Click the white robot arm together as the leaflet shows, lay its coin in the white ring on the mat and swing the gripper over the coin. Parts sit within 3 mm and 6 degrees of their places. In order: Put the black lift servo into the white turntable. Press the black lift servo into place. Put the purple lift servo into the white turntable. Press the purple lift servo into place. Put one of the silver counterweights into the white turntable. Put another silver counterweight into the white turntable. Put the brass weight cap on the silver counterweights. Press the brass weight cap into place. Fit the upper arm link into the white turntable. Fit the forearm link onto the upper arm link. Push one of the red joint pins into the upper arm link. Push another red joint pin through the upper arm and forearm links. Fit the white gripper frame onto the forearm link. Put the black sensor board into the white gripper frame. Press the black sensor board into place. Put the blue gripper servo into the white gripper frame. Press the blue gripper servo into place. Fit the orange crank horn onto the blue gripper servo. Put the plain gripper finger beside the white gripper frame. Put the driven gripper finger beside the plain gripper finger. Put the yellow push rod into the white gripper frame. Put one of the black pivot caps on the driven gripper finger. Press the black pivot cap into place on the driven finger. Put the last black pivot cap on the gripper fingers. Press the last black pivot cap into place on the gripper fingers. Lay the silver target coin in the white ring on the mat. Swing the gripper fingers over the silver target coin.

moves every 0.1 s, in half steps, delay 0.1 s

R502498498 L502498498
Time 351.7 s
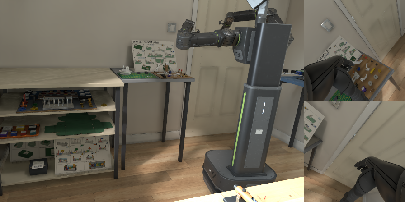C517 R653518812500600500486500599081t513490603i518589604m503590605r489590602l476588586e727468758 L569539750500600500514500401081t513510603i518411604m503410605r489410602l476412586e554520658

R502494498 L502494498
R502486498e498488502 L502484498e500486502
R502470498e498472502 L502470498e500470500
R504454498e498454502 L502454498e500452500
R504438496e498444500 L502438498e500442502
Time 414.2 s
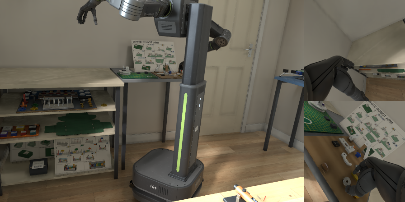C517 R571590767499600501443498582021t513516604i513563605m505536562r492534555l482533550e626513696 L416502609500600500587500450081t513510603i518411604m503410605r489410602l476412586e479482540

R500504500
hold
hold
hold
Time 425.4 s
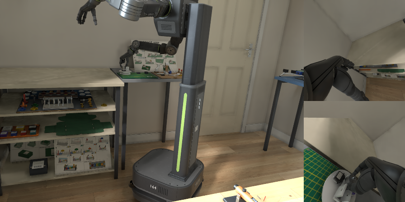C517 R449583759497600503402498481011t512523604i512556605m505538552r491536547l482535543e544538743 L416502609500600500587500450081t513510603i518411604m503410605r489410602l476412586e479483540

Rt500499500i500501500
Rt500499500
Rt500498500i500502500
Rt500498500i500502500
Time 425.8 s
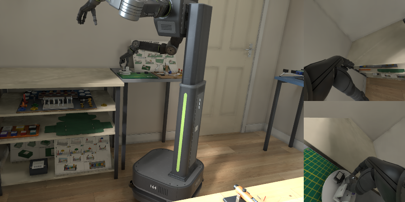C517 R449583759497600503402498481014t512522604i513558605m505538552r491536547l482535543e544538743 L416502609500600500587500450081t513510603i518411604m503410605r489410602l476412586e479483540

Rt500498500i500502500
Rt500498500i500501500m500499502r500500501l500500501
Rt500498500m500499505r500499503l500499503
R504494500
R504490500m500500505r500499505l500499505
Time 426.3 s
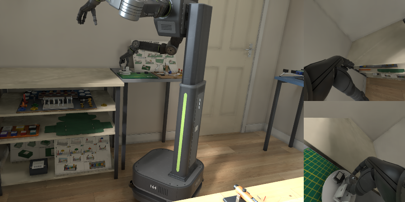C517 R449583759497600503402498481017t512519604i513560605m505537554r491536548l482534544e544538743 L416502609500600500587500450081t513510603i518411604m503410605r489410602l476412586e479483540

R504484500t501499500i500501500m500500505l500500503
R502480500r500500503
Rm500500502r500500502l500500501
Rm500500502
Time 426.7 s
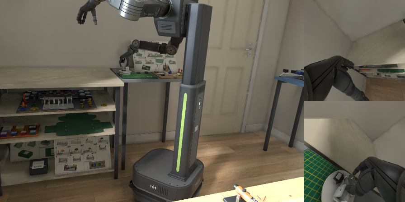C517 R449581759497600503402498481018t513518604i513561605m505537560r491535553l481534548e544538743 L416502609500600500587500450081t513510603i518411604m503410605r489410602l476412586e479483540

Rr500500502
Rl501500501
hold
Rr500499501
R504496500l500499501
R512490501t500506499i500494499m500500499r500499500l500499500
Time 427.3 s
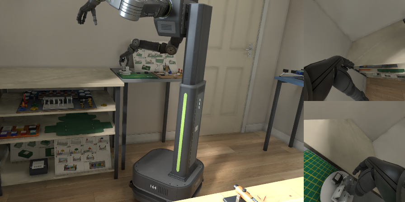C517 R449580759497600503402498481018t513518604i513561605m505537562r492534555l482533550e544538744 L416502609500600500587500450081t513510603i518411604m503410605r489410602l476412586e479483540

R526484502t500501500i500499500m499500500
R550482507t500508499i501493499m500500499r500500499
R577484509t500498501i500502501m500500501r500501500
R609486512498502498500
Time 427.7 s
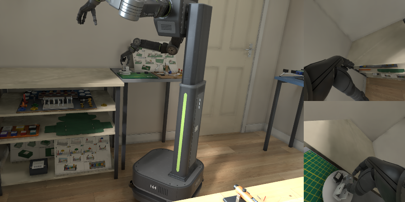C517 R452578759497600503402498481014t513521604i513558605m505537562r492533555l482532550e547538745 L416502609500600500587500450081t513510603i518411604m503410605r489410602l476412586e479483540

R637490515
R661494517498504498500e652486506
R677496519498504500500t500499500e669472500
R687498520498504500500r500499500e675456493
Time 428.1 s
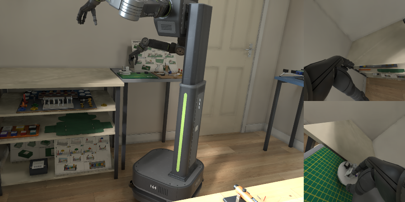C517 R471576761497600503402498482016t513519605i513560606m505537563r492534555l482532550e566537746 L416502609500600500587500450081t513510603i518411604m503410605r489410602l476412586e479483540

R691498518498504498500e674438486
R691498518498504498500e667426478
R691498518498504498500e658418465
R691498520498504498500e643418449
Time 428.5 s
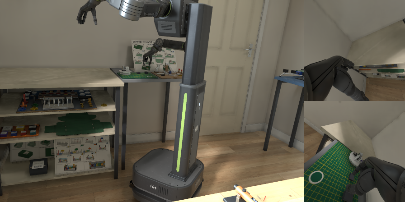C517 R500576764497600502401498485017t513519605i513560606m505537563r492533555l482532550e593530744 L416502609500600500587500450081t513510603i518411604m503410605r489410602l476412586e479483540

R691498520498504498500e629420434
R691498520498504498500e612426420
R693498522498506498500e590448400
R693500524e562484379
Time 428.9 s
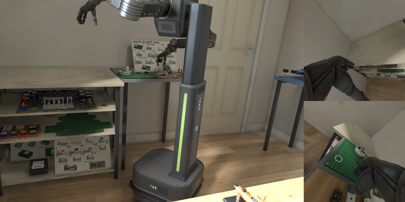C517 R529576767497600501401497487017t513519605i513560606m505537563r492533555l482532550e614518734 L416502609500600500587500450081t513510603i518411604m503410605r489410602l476412586e479483540

R691506522500506496500e536510375
R681516519e516520391
R667526514498504498500e510512421
R644540512
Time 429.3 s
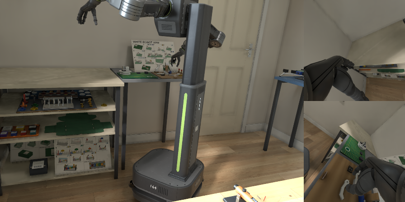C517 R557576770498600501401498490017t513519605i513560606m505537563r492533555l482532550e622517716 L416502609500600500587500450081t513510603i518411604m503410605r489410602l476412586e479483540

R619552511498504498500
R586560508
R558562506
R532554503
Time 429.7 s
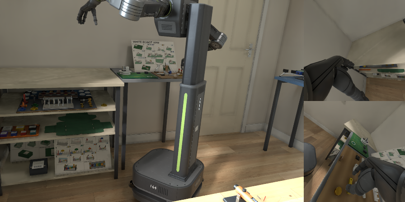C517 R577583772498600500400498491017t513519605i513560606m505537563r492533555l482532550e622518710 L416502609500600500587500450081t513510603i518411604m503410605r489410602l476412586e479483540

R516542502
R506526501
R502514500
R500506500500500500500
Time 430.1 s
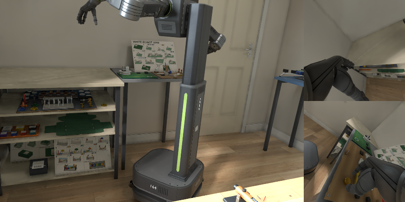C517 R581591772499600500400499492017t513519605i513560606m505537563r492533555l482532550e621520711 L416502609500600500587500450081t513510603i518411604m503410605r489410602l476412586e479483540

hold
hold
hold
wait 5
R498510500
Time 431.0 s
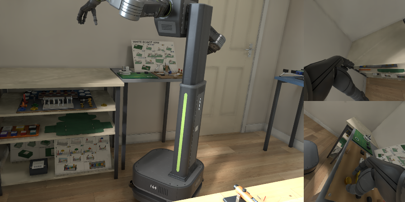C517 R581591772499600500400499492017t513519605i513560606m505537563r492533555l482532550e620521711 L416502609500600500587500450081t513510603i518411604m503410605r489410602l476412586e479483540

R498520500
R496526502
R498526502
R498518502
